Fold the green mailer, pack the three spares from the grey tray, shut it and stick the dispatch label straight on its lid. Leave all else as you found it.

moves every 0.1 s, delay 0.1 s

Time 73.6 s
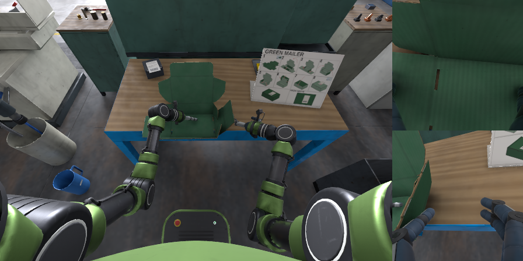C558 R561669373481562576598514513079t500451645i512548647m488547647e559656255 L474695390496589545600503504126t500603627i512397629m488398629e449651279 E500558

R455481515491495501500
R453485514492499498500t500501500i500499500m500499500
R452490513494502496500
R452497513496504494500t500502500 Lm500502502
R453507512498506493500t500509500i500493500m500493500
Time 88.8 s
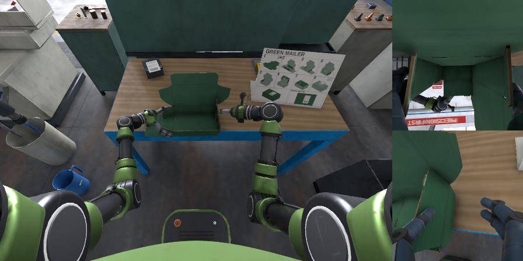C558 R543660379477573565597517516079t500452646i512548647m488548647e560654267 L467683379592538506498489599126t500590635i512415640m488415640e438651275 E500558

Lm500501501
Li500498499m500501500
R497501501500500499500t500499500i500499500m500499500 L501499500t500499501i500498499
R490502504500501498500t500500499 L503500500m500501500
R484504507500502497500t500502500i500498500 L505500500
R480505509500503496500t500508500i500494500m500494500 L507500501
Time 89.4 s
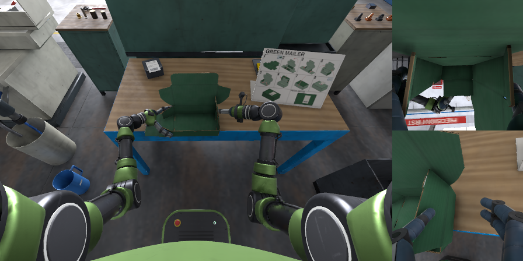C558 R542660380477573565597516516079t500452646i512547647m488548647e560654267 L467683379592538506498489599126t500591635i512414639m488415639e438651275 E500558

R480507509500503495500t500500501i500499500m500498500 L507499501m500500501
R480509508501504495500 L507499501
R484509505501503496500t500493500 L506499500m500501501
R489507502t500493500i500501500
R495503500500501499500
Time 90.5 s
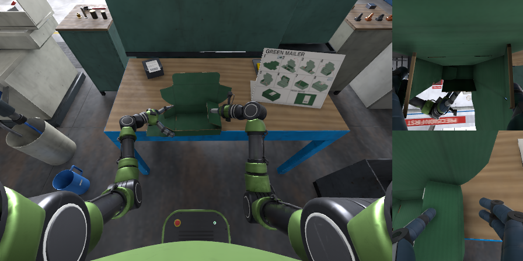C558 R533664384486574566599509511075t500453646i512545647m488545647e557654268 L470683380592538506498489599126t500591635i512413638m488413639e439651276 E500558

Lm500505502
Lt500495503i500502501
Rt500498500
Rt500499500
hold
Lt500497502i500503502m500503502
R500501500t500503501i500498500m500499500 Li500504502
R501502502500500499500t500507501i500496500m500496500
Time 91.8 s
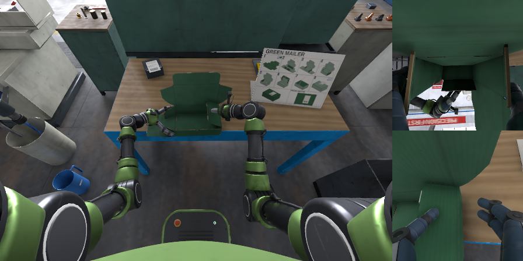C558 R533667386489574566599506510067t500458645i512542647m488542647e557654269 L470683380592538506498489599126t500590636i512418641m488415640e439651276 E500558

R492523507502507492500t500510499i500493499m500493499
R494521507502506493500t500518498i500487499m500487499 Lm500502501
R497513504502504495500t500520497i500485498m500484498
R499507502t500494501i500503500m500503500 Lt500495503i500504502m500503501
R500502500t500485502i500508501 Lm500506503
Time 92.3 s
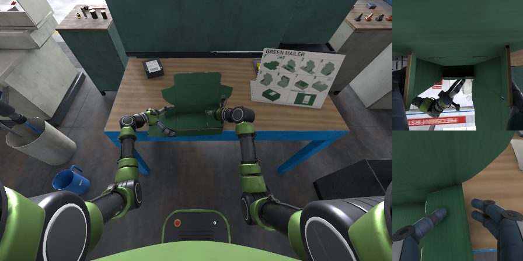C558 R531674389501573569600497502037t500475643i512529645m488529646e555654267 L470683380592538506498489599126t500587638i512419642m488416641e439651276 E500558

Rt500480503 Lt500497502
Rt500487501 Lm500506503
Rt500492500 Lt500496502i500503502
Rt500496500 Lm500506503
Rt500499500 Lm500507503
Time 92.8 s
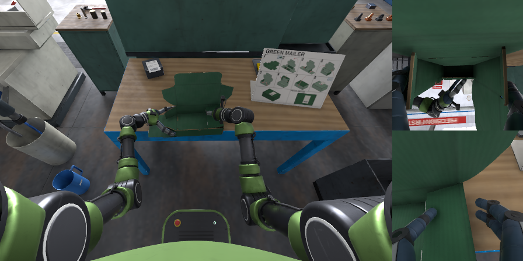C558 R531675389501572569600497502068t500454646i512539647m488539646e555654267 L470683380592538506499489599126t500586639i512421643m488418642e439651276 E500558

Rt500502500 Li500501501m500505503
Rt500504500 Lt500498502i500500499m500503502
Rt500505500 Lt500499501i500499499m500502501
Rt500506500
Rt500505500 Li500497498m500501500
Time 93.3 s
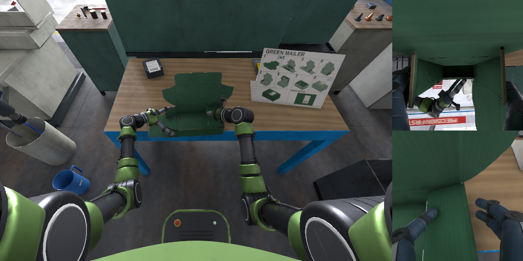C558 R531675389501572569600497502066t500456646i512539647m488539646e555654267 L470683380592538506499489599126t500586639i512421643m488419643e439651276 E500558

Rt500505500
Lt500499500
hold
Rt500503499 Li500499500m500501501
Lm500502501
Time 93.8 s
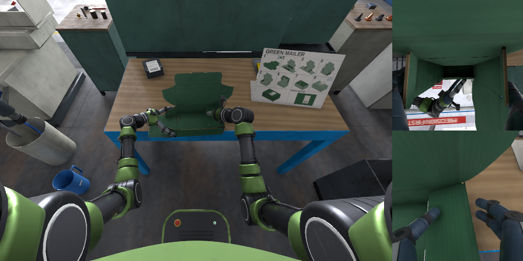C558 R531674389501572569600497502062t500460646i512539647m488539646e555654267 L470683380592538506498489599126t500586639i512418641m488418642e439651276 E500558

R501500500t500506500i500495500m500495500 Lt500497502i500502502m500506503
R502503502500499500500
R502506505500498500500t500511500i500490500m500490500 Lt500498501i500502501m500504502
R503508506501498500500t500506500i500496500m500496500 Li500500499m500503501
R503509507t500517496i500488498m500488498 Li500499499m500502501
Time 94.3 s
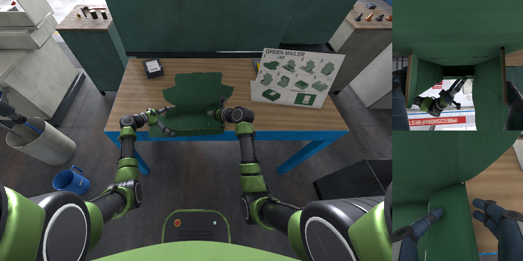C558 R531676390500572569600497503048t500467646i512532647m488532646e555654268 L470683380592538506498489599126t500585639i512420643m488419643e439651276 E500558

R503510507t500527490i500479494m500479494
R502512508501500499500t500531487i500475492m500475492
R501514508t500522490m500480494
R501516507t500516494i500480494m500480494
R501518508498499500500t500508499i500484496m500484496 Lt500499501m500501501
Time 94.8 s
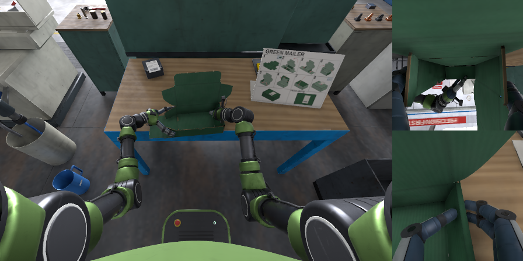C558 R533679394500571571600496503008t500492637i512517642m488517642e555654270 L470683380592538506498489599126t500585639i512418642m488419643e439651276 E500558

R501520508496499501500t500509499i500484496m500483496
R502525510493498502500t500512496 Lm500501500
R503528510490497503500t500513495i500484495
R504531511487496504500m500483494
R505533511486496504500 Lm500499500
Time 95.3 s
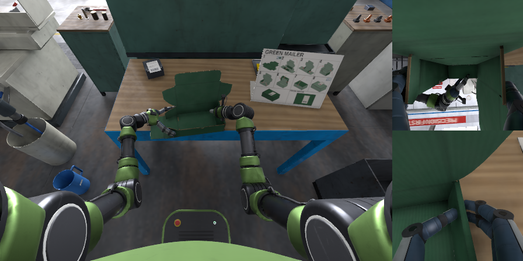C558 R533680398497574567600498506007t500493636i512517644m488518644e556652277 L470683381592538506498488599126t500585639i512418642m488420643e439651279 E500558

R506533510
R506531507
R506524502 Li500498499m500498498
R506520498 Li500500501m500501500
Lt500501499i500498499m500497498
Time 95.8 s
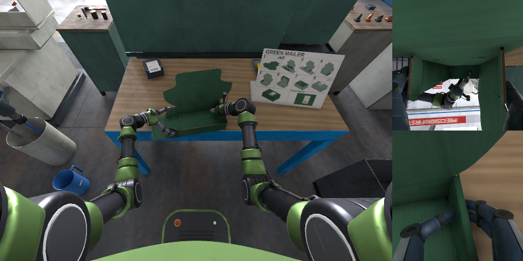C558 R534684400493579561600502509012t500489638i512518645m488520645e557650282 L470683381592538506498489599126t500584640i512418642m488418642e439651277 E500558

hold
L502501502
Li500499499
hold
R502501501500500500500
hold
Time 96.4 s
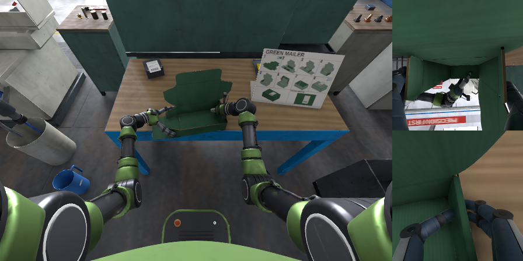C558 R534683400493579561600502509012t500488639i512517645m488519645e557650283 L470683381592538506498488599126t500585639i512416641m488416641e439651278 E500558

hold
hold
R501503499
R501506498499500500500 L500499498
R502514496497500500500i500482492m500480492 L499498498
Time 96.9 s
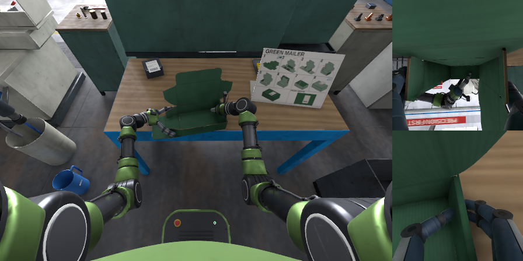C558 R534683399493579561600502509013t500489639i512517645m488519645e557650281 L470683380592538506498489599126t500585639i512416640m488416641e439651276 E500558

R503520494496500500500 L499498498500500501500
R503520494
R503520494 Lt500500501
hold
Lt500499501
hold
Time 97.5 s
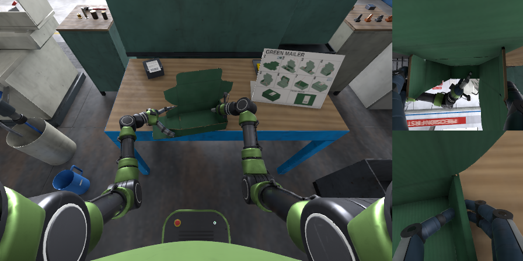C558 R535683400492579561600503509013t500489639i512517645m488519645e557649283 L470683380592539506499489599126t500586639i512416640m488416641e439651277 E500558

hold
hold
R502515495497500500500t500510496i500489496m500488496
R502511496498500500500t500502500i500498500m500498500
R502506497499500500500t500499500i500501500m500501500
R502502498500500500500t500501500i500499500m500499500
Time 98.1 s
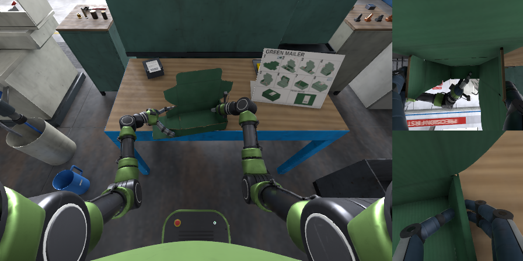C558 R535684400492580560600503509015t500487640i512518645m488520646e557649282 L470683380592539506499489599126t500585640i512416640m488416641e439651276 E500558

Rt500502499i500499499m500499499
R501497499t500491505i500502501m500501501
Rt500494504i500499500m500498500
Rt500498502i500496499m500495499
R500499499t500506499i500494499
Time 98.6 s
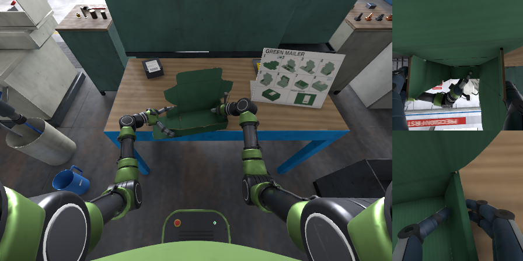C558 R535684399492579560600503509025t500479644i512520646m488522646e557650281 L469683379592539506499489599126t500585640i512416640m488416641e439651275 E500558

Ri500496499m500497499
Rt500504500i500497500
Rt500501500i500498500m500498500 Lt500500499
R499499499t500499500i500499500m500499500
Rt500499500
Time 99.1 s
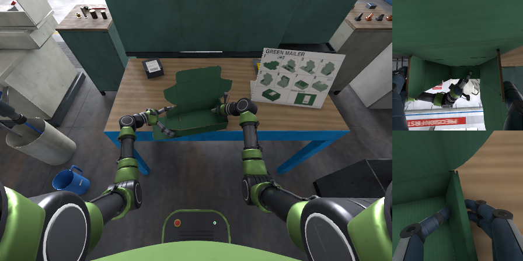C558 R535684399492579560600503509021t500481644i512519646m488521646e557650281 L469683379592539506498489599126t500585639i512416640m488416641e439651275 E500558

R499499500t500499500i500500501m500499500
Rt500499501 Lt500500501
Rt500499501
Rm500499500
Rt500499500i500499499
